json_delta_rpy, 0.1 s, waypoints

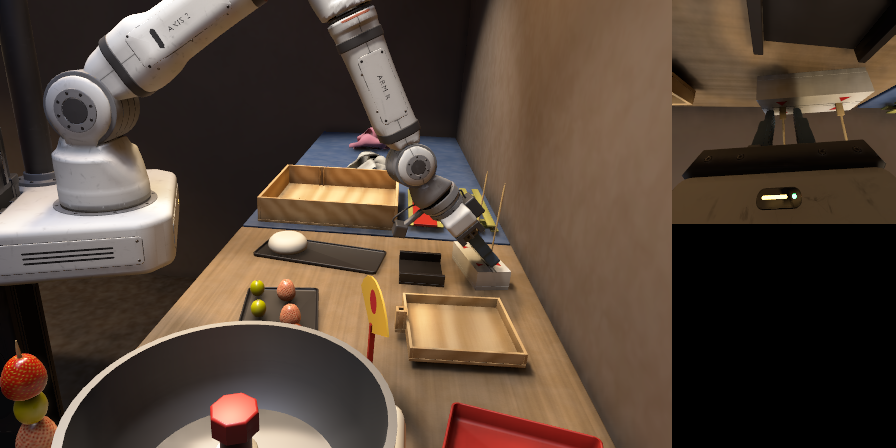R 703 -183 54, 67 -13 -73, 18 98 -1, 26. Camera 222 -904 411, 25 90 -35, 97 -26 3

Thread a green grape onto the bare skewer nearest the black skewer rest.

{"arm": {"position": {"x": -1.2, "y": -0.2, "z": 1.7}, "rotation": {"roll": 0.2, "pitch": 0.4, "yaw": 0.4}}}
